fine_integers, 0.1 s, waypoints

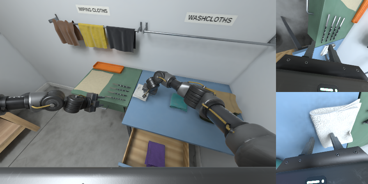R 675 -86 832, 37 7 -93, 34 92 20, 53. L 521 250 928, 58 -35 -74, 73 -18 66, 43. Base. Head 0 50. Camera 127 0 1504, 64 0 -77, 0 -100 0
67548,-8581,83183,5321,27229,1960,5313,52109,24971,92780,19739,14295,3712,4310,0,0,0,-3,8781

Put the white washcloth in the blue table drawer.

67564,-8570,81965,5313,27241,1952,5313,52140,24985,92805,19683,14290,3656,4426,7,0,-1,20,8781
